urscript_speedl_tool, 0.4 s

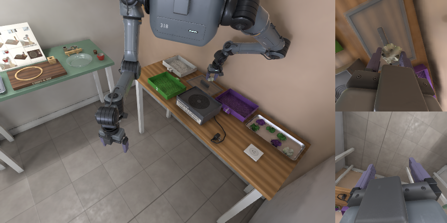R -189 716 441, 0 100 0, -96 0 29, 94. L 389 777 1110, -3 98 19, 100 2 7, 51. Base. Camera 876, 5 73 69, 100 -7 0

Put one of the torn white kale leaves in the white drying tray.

speedl(in_tool([0.000, 0.000, 0.000, 0.00, 0.00, 0.00]), a=5) # right
rq_move(0) # right
speedl(in_tool([0.240, -0.138, 0.051, 0.04, 0.09, -0.17]), a=5) # left
rq_move(117) # left
set_base([0.000, 0.000, 0.000])
